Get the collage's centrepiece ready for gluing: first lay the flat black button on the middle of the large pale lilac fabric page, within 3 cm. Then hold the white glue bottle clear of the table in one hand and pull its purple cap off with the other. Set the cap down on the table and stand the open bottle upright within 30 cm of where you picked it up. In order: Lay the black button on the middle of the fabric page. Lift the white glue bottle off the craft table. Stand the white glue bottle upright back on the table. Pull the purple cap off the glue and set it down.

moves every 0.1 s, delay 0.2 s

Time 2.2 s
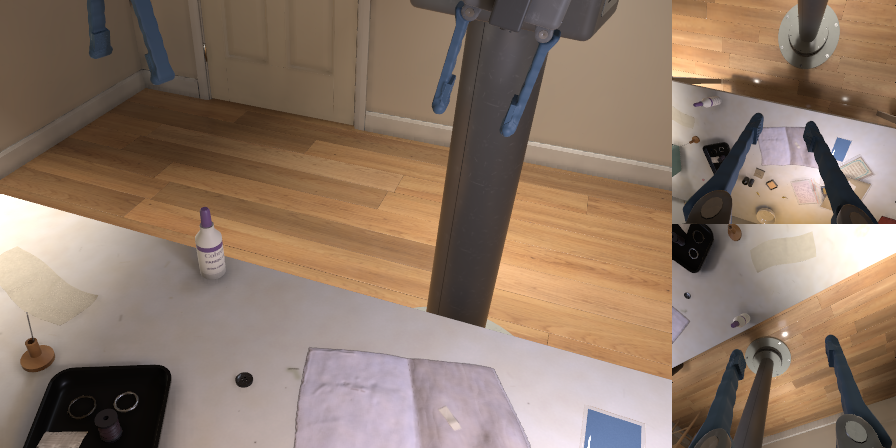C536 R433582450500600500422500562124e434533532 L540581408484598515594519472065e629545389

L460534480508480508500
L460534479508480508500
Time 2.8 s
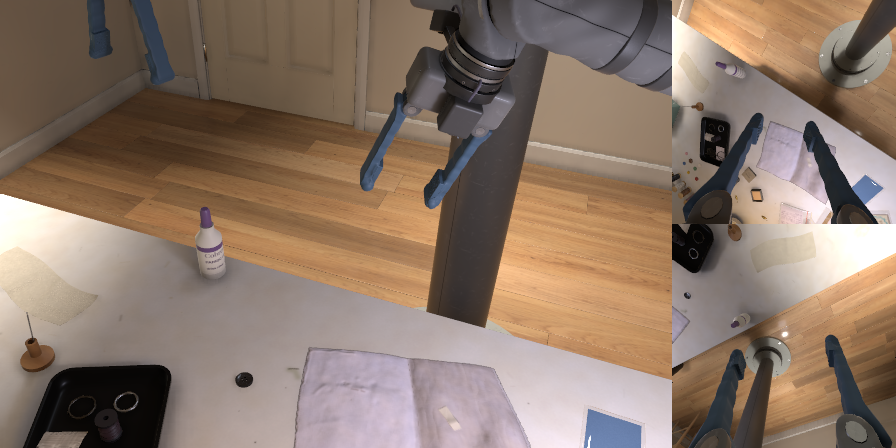C536 R433582450500600500422500562124e434533532 L521598398467592521594532507065e622561392

L460533479508480508500e481533517
L460533478508480508500e479531518
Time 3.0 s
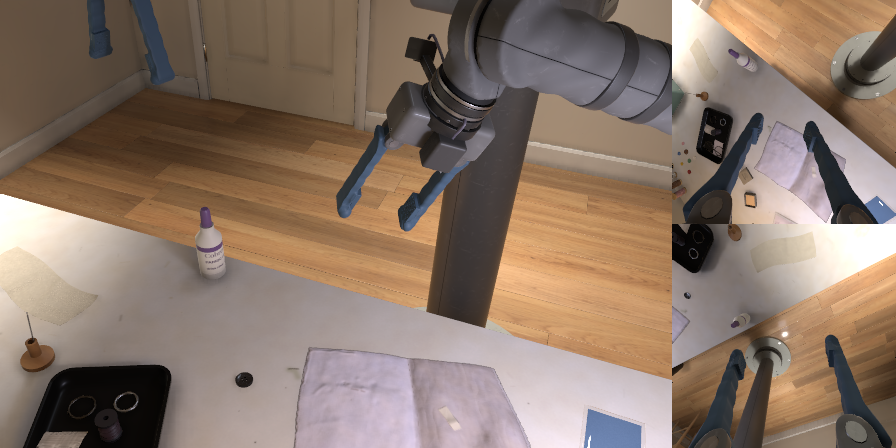C536 R433582450500600500422500562124e434533532 L514604394461589522591535520065e619567395

L460533478508480508500e478529519
L460533478508480508500e476527520
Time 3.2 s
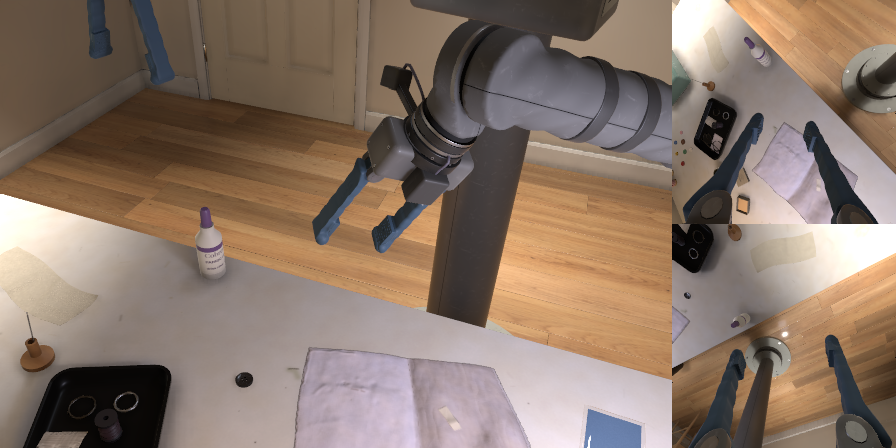C536 R433582450500600500422500562124e434533532 L507610390454586522586538533065e616573398

L460533478508480508500e474525521
L461533478508480508500e473523522
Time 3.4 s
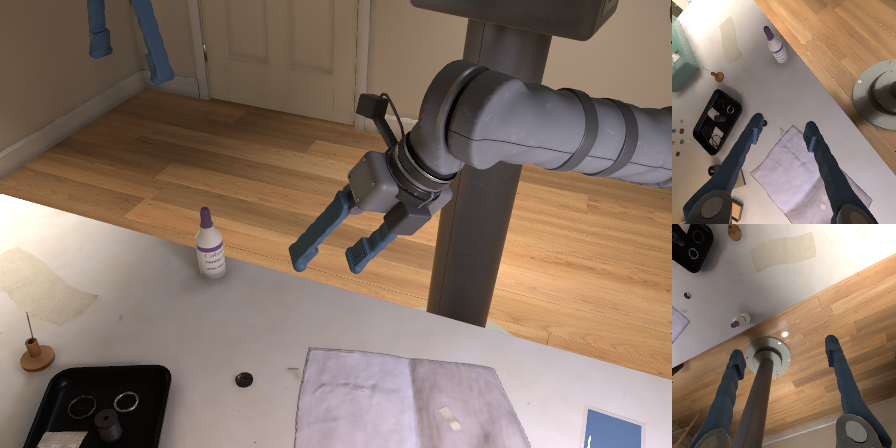C536 R433582450500600500422500562124e434533532 L498617386446582520578539548065e609580402

L462532479508480508500e472520523
L465531480508480507500
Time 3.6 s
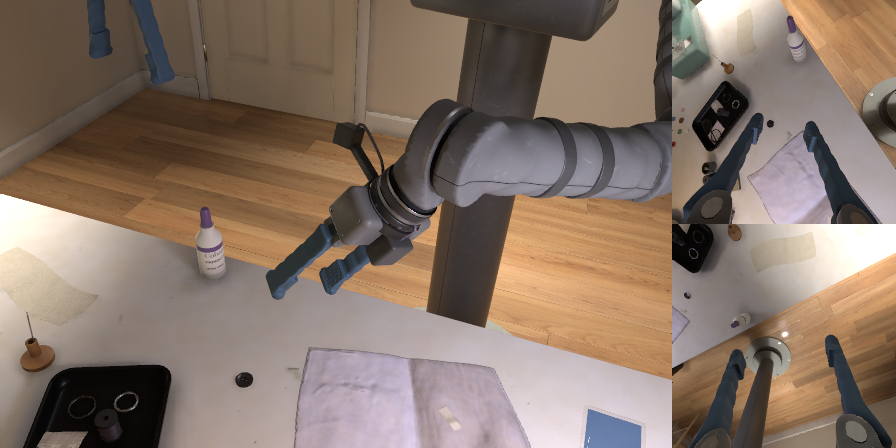C536 R433582450500600500422500562124e434533532 L493622383442579519572540557065e607582404

L468529482508480507500
L472527484507480507500
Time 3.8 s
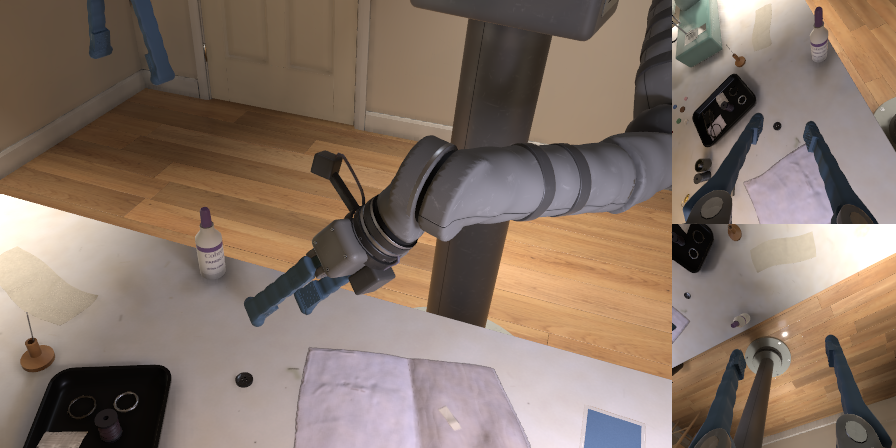C536 R433582450500600500422500562124e434533532 L486628379437576516563539567065e601586408

L475525486507481507500
L480520488506484506500
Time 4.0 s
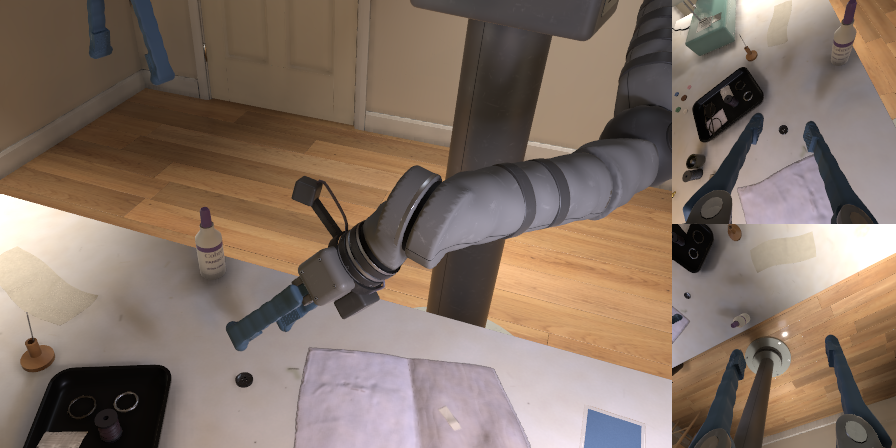C536 R433582450500600500422500562124e434533532 L481633376432572512553537576065e597588412

L486515492505488505500
L492509495502492503500
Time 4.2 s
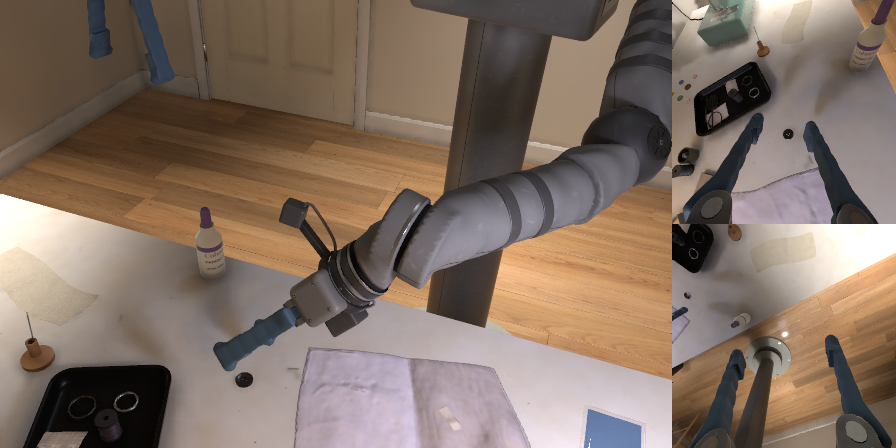C536 R433582450500600500422500562124e434533532 L477637374428569508543535583065e593590415

hold
hold
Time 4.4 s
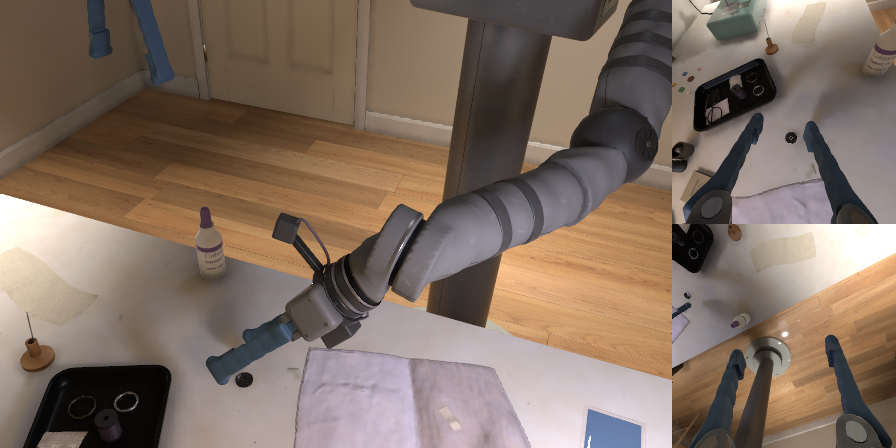C536 R433582450500600500422500562124e434533532 L474640372426567504535534587065e590592418

hold
L500500500500500500460
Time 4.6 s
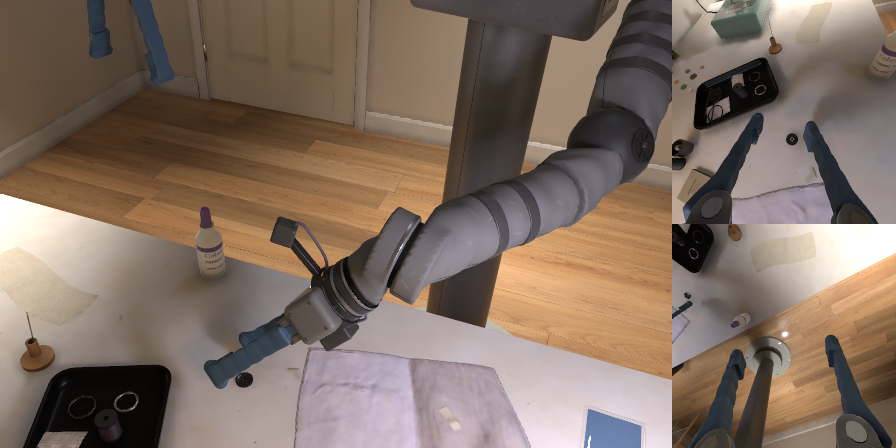C536 R433582450500600500422500562124e434533532 L474641372426567503534534588065e590592419

L499501499500500500460
L499502497500500500460
L498503496500500500460
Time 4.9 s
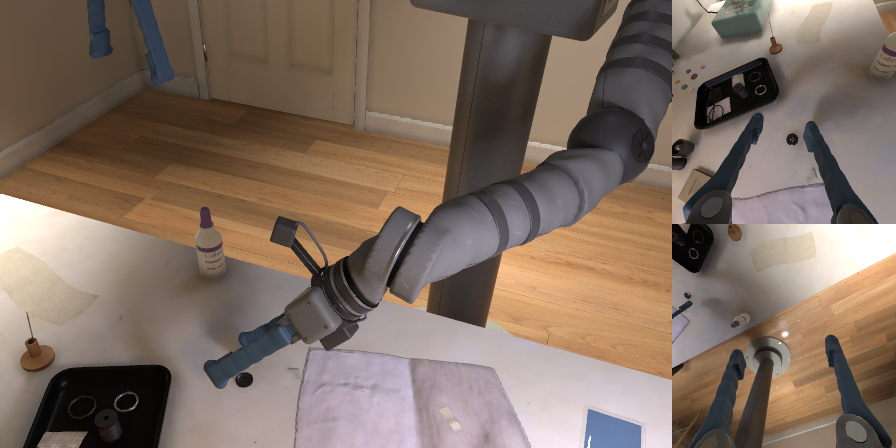C536 R433582450500600500422500562124e434533532 L474641372425567503534534588065e590592419

L498504495500500500475
L498504495
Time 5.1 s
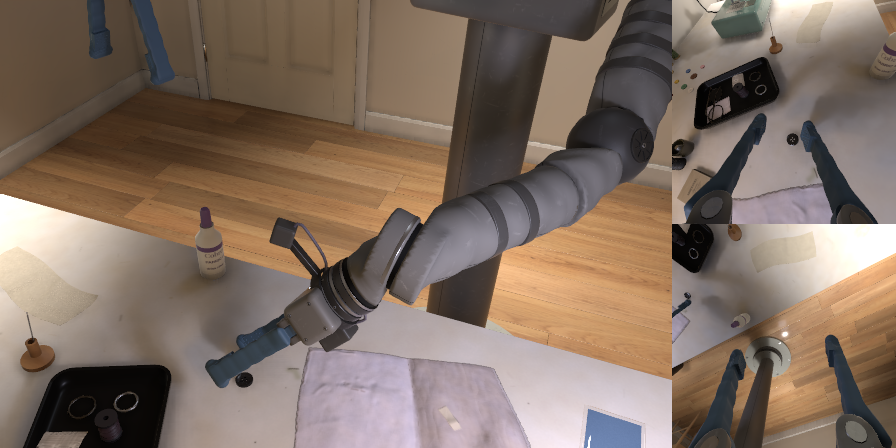C536 R433582450500600500422500562124e434533532 L473641372425567503534534588044e589592419

L498504495
L499505497
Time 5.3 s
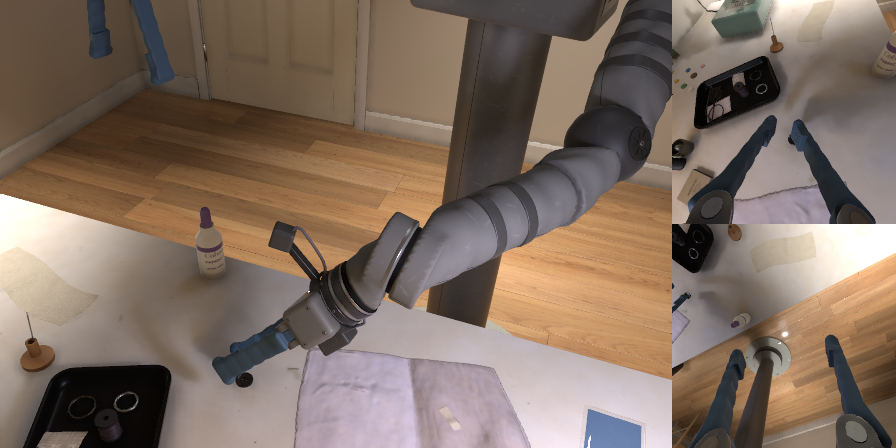C536 R433582450500600500422500562124e434533532 L473642371426567503534534588025e588591419

L500506498
L500507499
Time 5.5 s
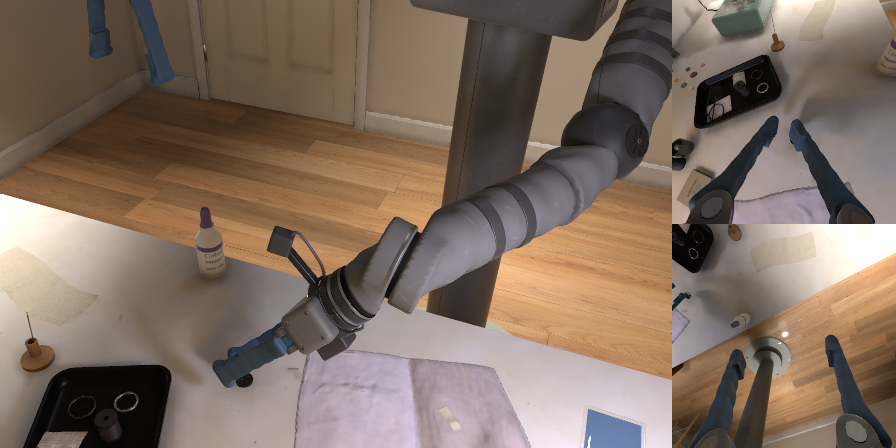C536 R433582450500600500422500562124e434533532 L473643370425567503534534588019e587590418

L500507500
L500507500
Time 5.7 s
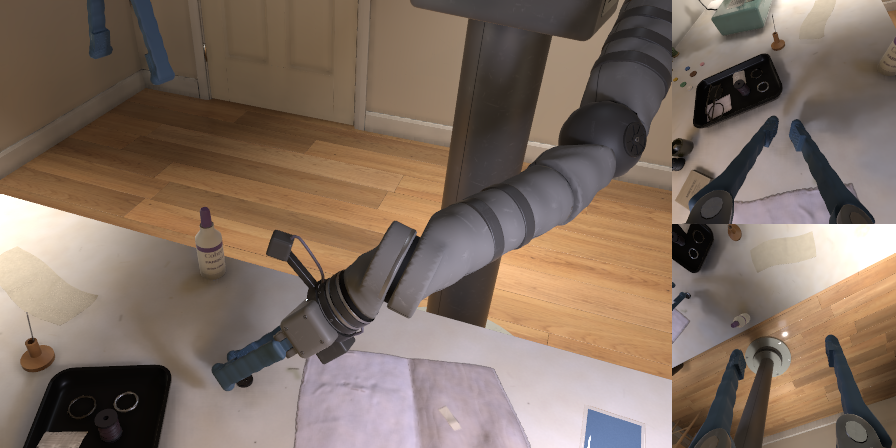C536 R433582450500600500422500562124e434533532 L473644369425567503534534588019e586590419

L500507500
L500507500
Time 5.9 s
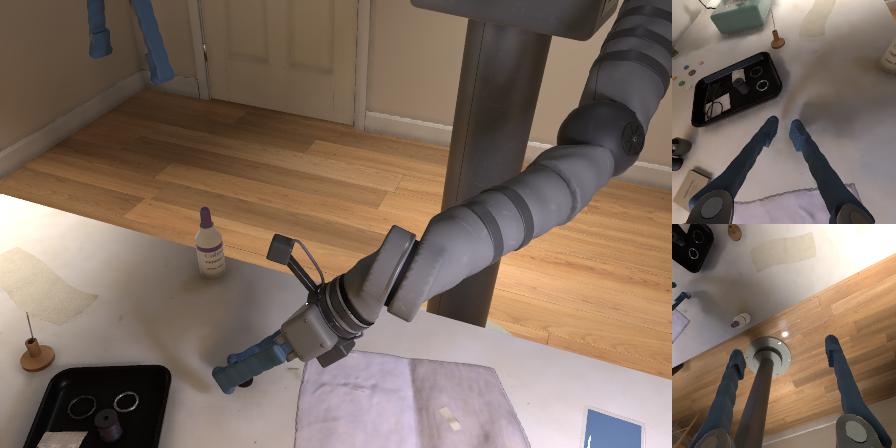C536 R433582450500600500422500562124e434533532 L473645369425567503534534588019e586590419

L500507500
L500500500
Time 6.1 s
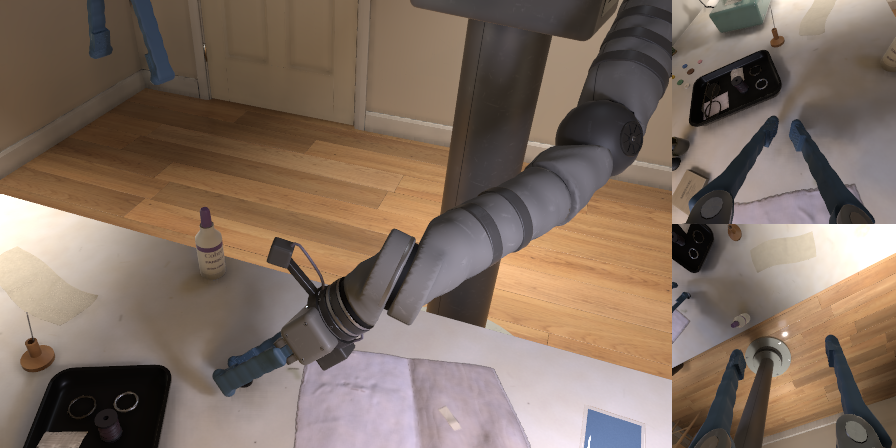C536 R433582450500600500422500562124e434533532 L473646369425567503534534588019e586590419

hold
hold
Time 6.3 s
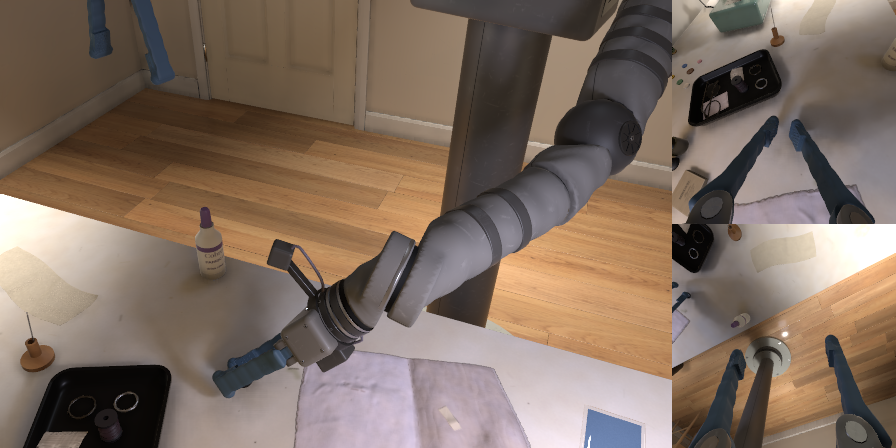C536 R433582450500600500422500562124e434533532 L473646369425566503534534588018e585589419

hold
hold
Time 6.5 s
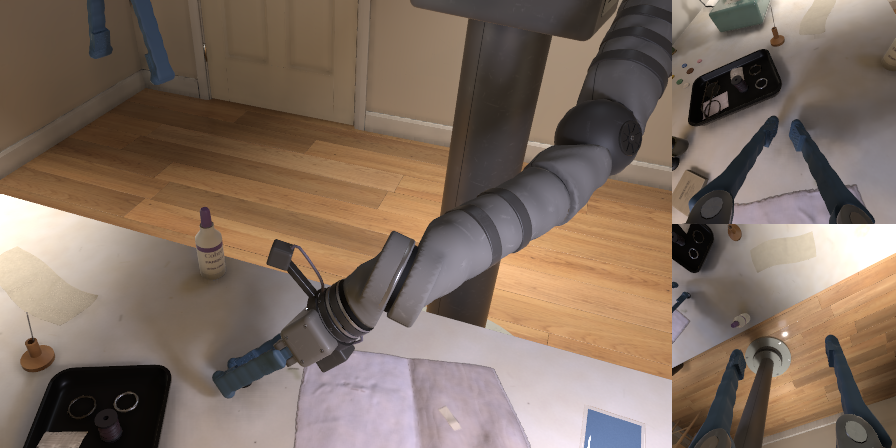C536 R433582450500600500422500562124e434533532 L473646369425567503534534588019e586589419

hold
L501502501
L501503501
L502503505
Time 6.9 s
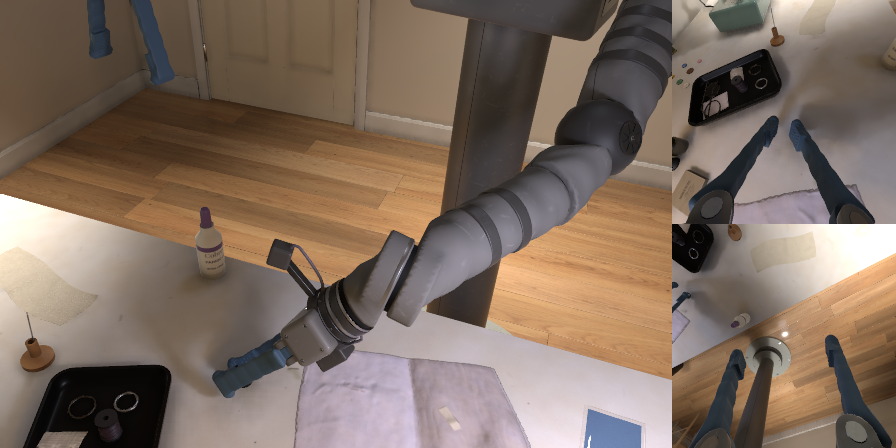C536 R433582450500600500422500562124e434533532 L473646369425567503534534588019e586589419

L505503511
L509503521
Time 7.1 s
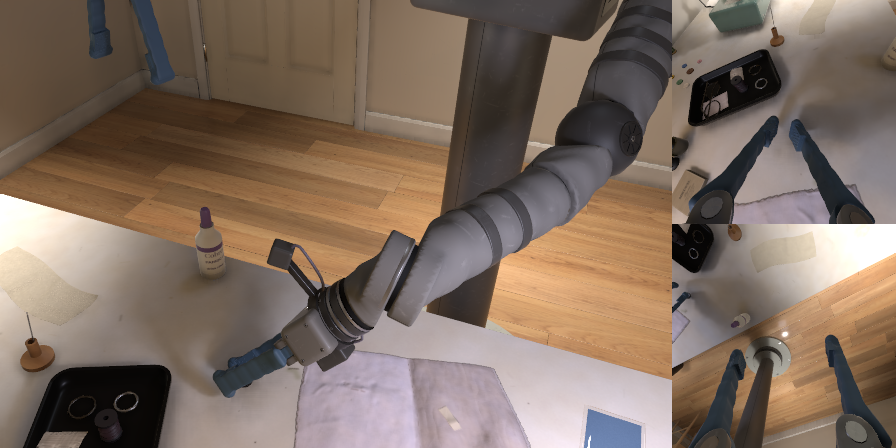C536 R433582450500600500422500562124e434533532 L473646369425566503534534588018e586590419

L512503529
L513503535
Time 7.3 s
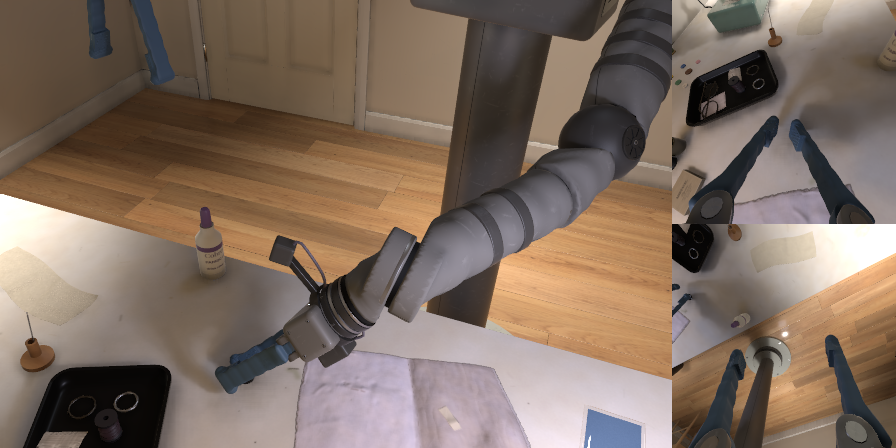C536 R433582450500600500422500562124e434533532 L474646373425566503534534588018e590593420

L514503536
L515503537501500500500e528525515
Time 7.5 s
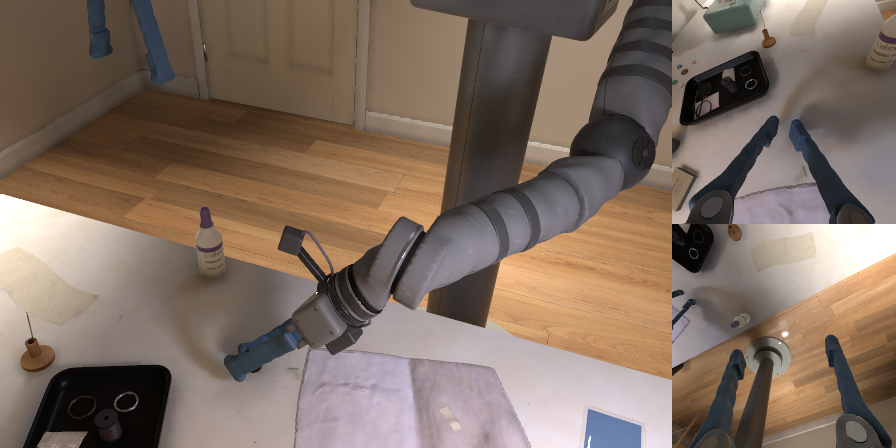C536 R433582450500600500422500562124e434533532 L476646378425566503534535587018e595598422

L515503538
L515503537
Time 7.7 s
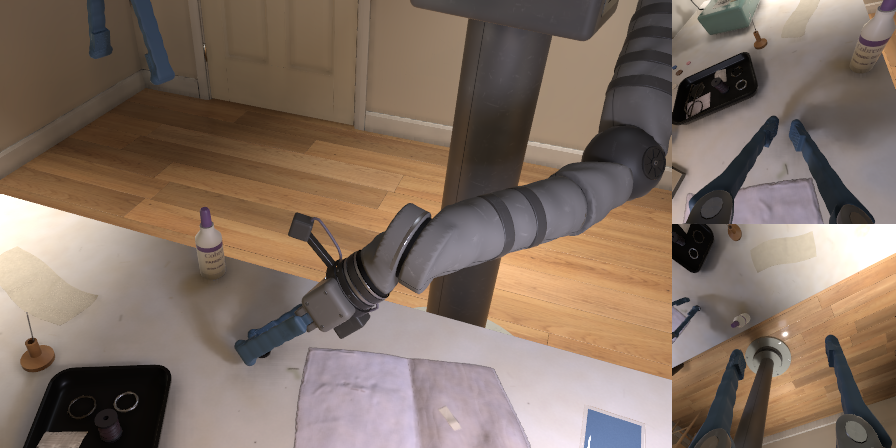C536 R433582450500600500422500562124e434533532 L478646383425566502534535588018e598600423

L514503537
L515503537
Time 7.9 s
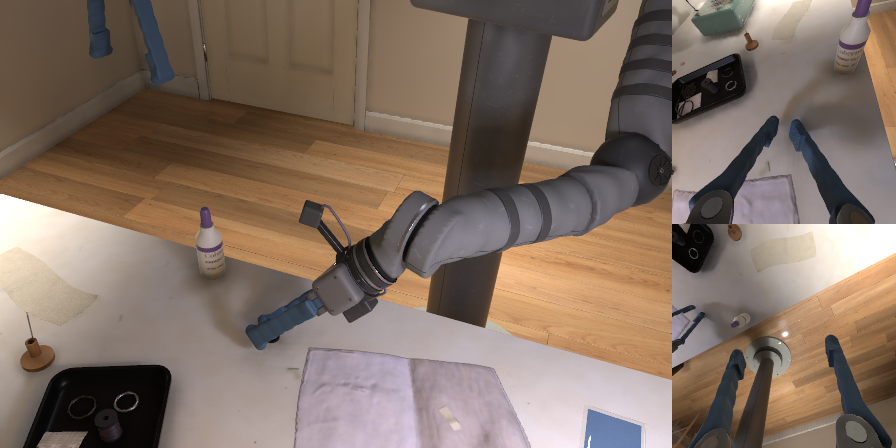C536 R433582450500600500422500562124e434533532 L481646391425566503533534588018e605606427

L515503538
L515503538e521515518
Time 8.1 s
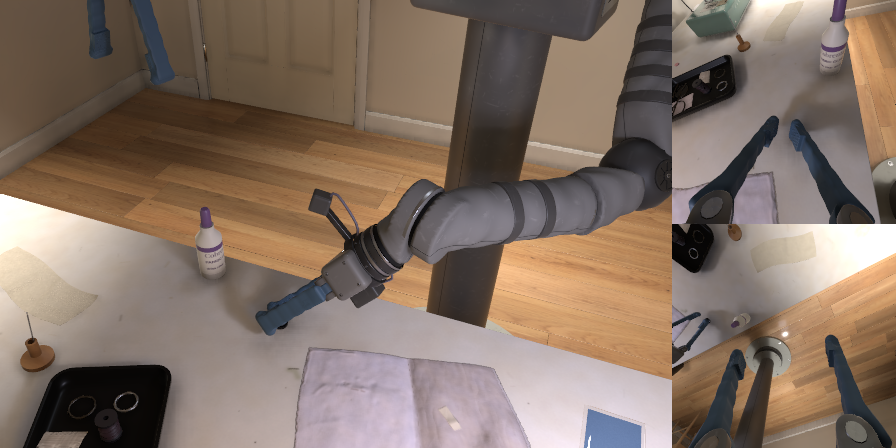C536 R433582450500600500422500562124e434533532 L483646396425566502533535588018e607607428

L514503537
L513503534
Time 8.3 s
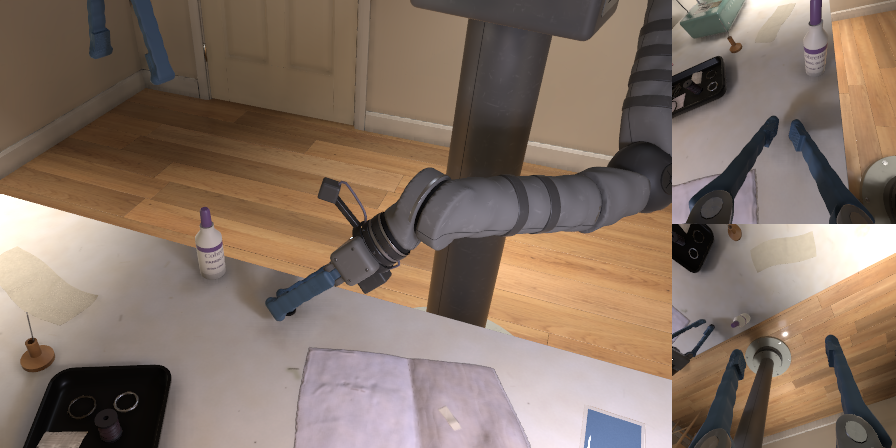C536 R433582450500600500422500562124e434533532 L486646402425566503533535588018e611610430

L511503529
L508503520
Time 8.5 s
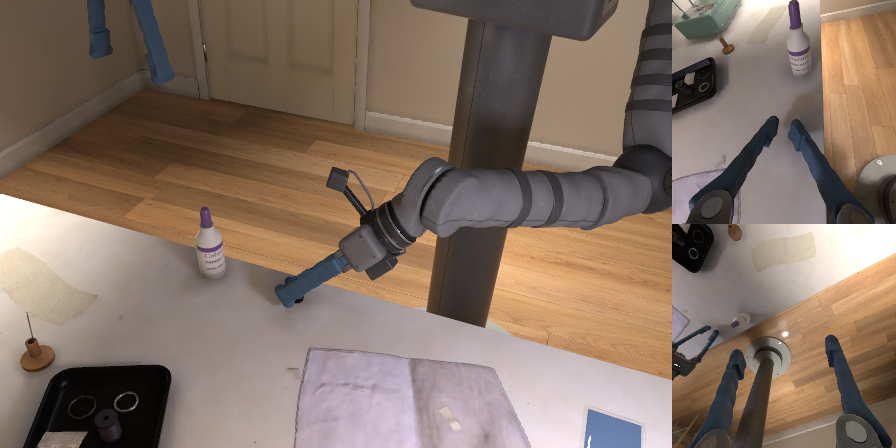C536 R433582450500600500422500562124e434533532 L489646410425566503533534588018e616614435

L505502512500500500500
L502496506
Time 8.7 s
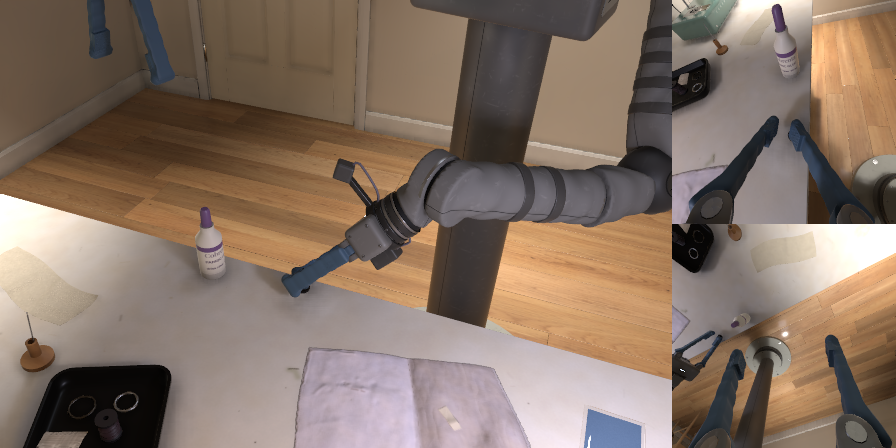C536 R433582450500600500422500562124e434533532 L490646413425566503533534588018e617614436

L501490503
L502488507
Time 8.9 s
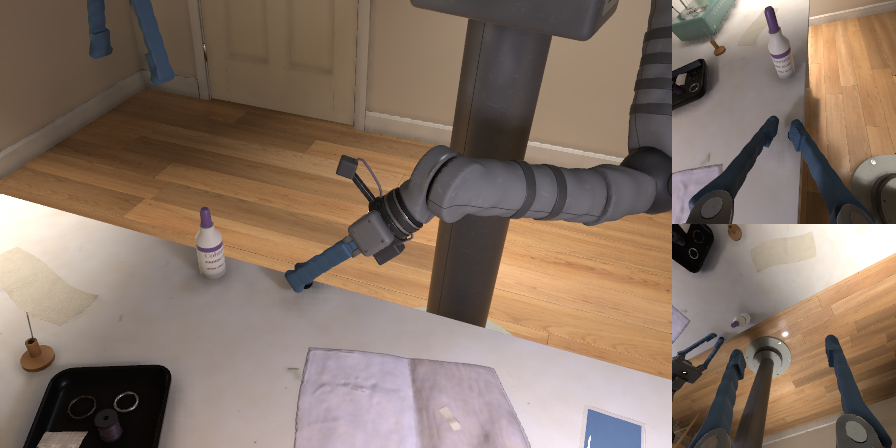C536 R433582450500600500422500562124e434533532 L491646415425566502533535588018e619615437

L505493512500500500525
L507502516
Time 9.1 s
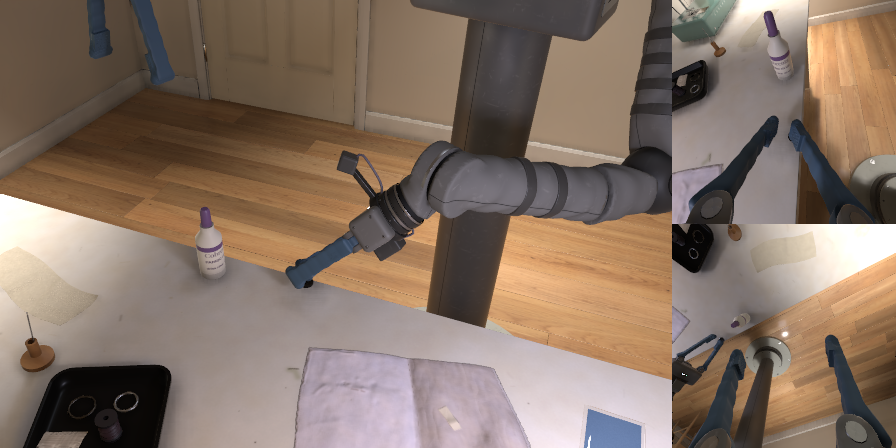C536 R433582450500600500422500562124e434533532 L491644416425566502533535588019e619615436

L508508515
L506509511
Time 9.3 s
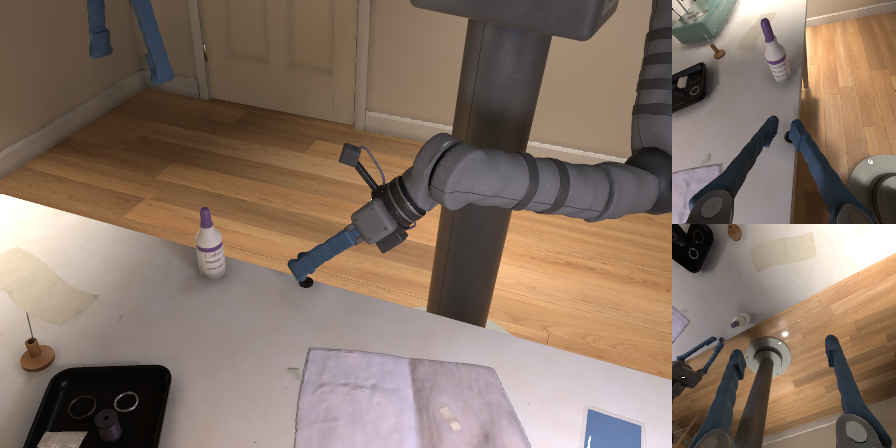C536 R433582450500600500422500562124e434533532 L492643418425566502533535588019e620615437

hold
hold
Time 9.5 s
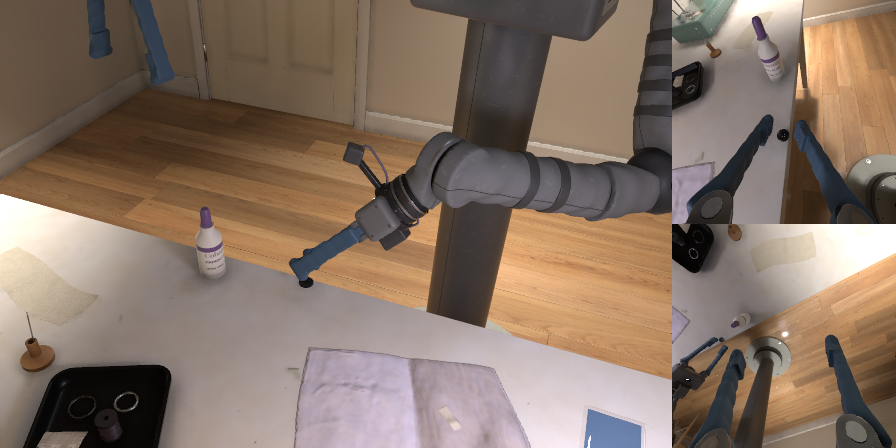C536 R433582450500600500422500562124e434533532 L493645421425566502533535588044e622616439

hold
L499503500496502504496
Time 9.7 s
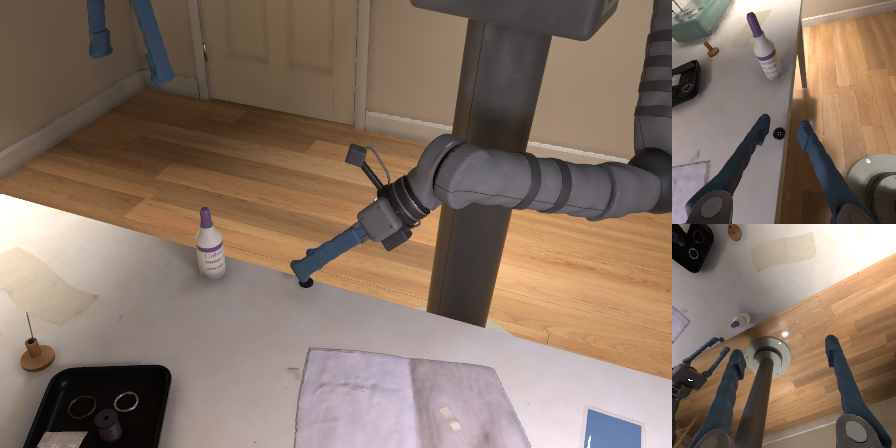C536 R433582450500600500422500562124e434533532 L493646422425566502533535588044e623617439

L499505500491503509491e511509518
L500507501488503512500e517511523
L500507502486503514486
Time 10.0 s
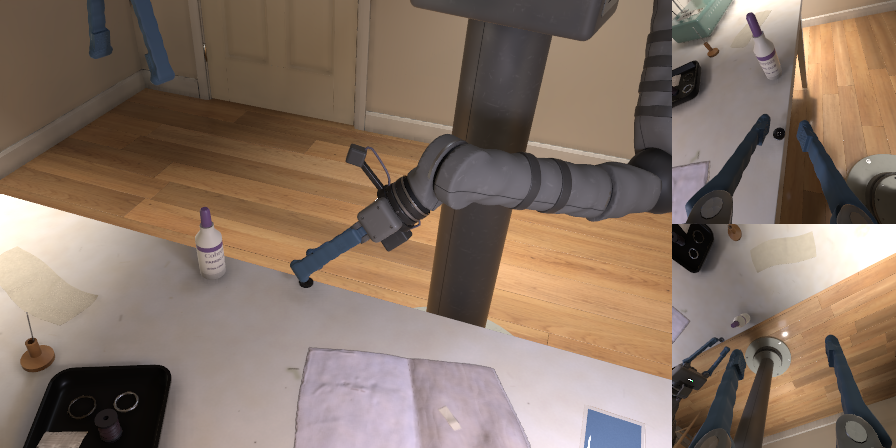C536 R433582450500600500422500562124e434533532 L493646422424565502533536587044e623617440

L501506502486504514500
L501506502486505513495
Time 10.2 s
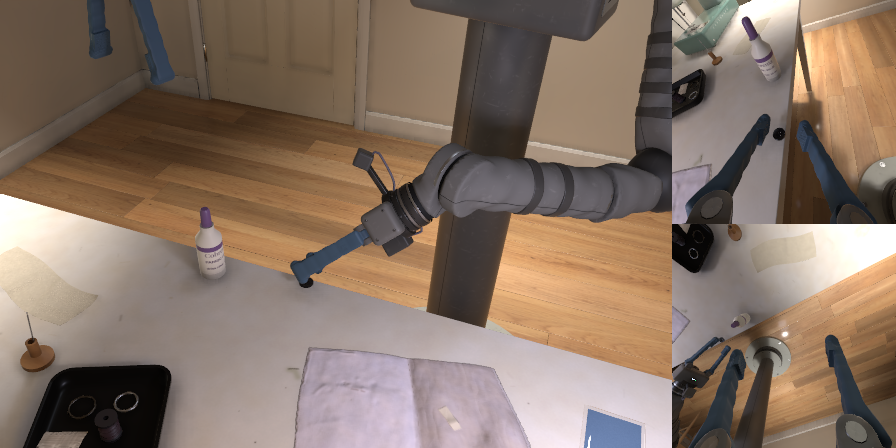C536 R433582450500600500422500562124e434533532 L493647422420560499533544583044e626619444

L500505501486505513500
L499506499487505512500
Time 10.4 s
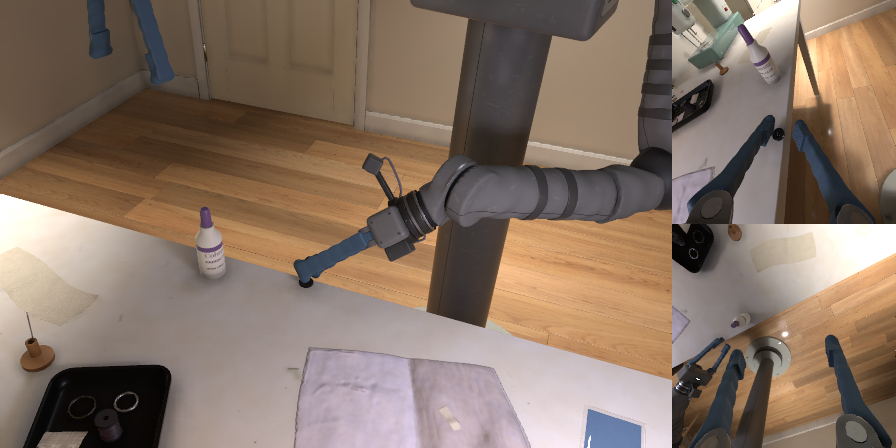C536 R433582450500600500422500562124e434533532 L493648422415553496530554578030e629620447

L500506498491503508500
L500505499
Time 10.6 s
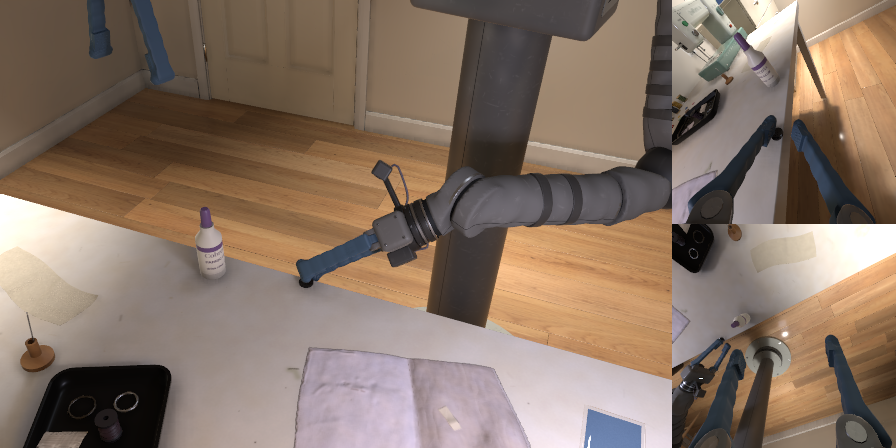C536 R433582450500600500422500562124e434533532 L493649423411545495528563572025e632620448

L501503503
L502502505
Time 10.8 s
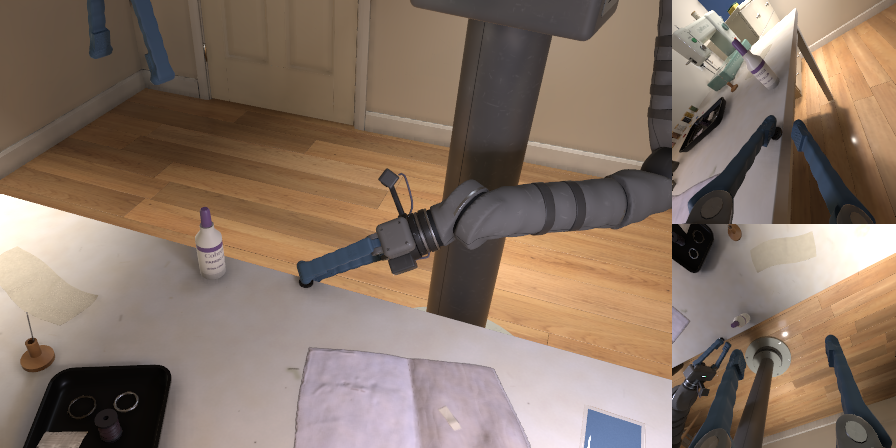C536 R433582450500600500422500562124e434533532 L493651422408539494526570567025e634620447

L502502506500500500500
L502501505
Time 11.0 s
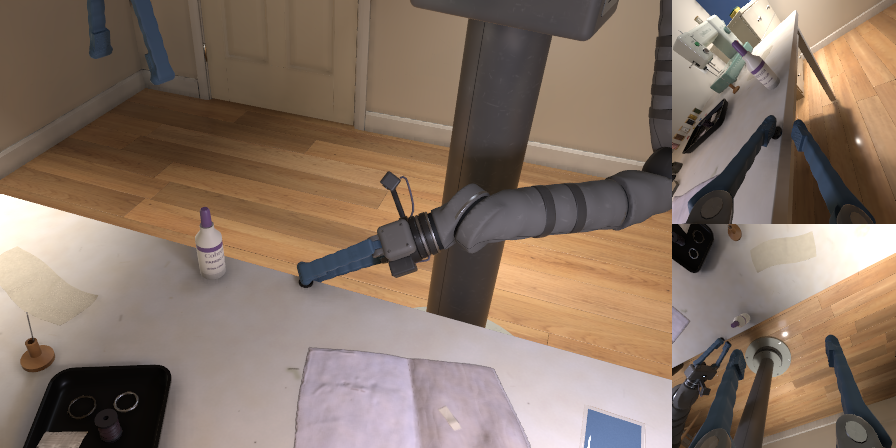C536 R433582450500600500422500562124e434533532 L493651422408538494525571566026e634620447

hold
hold
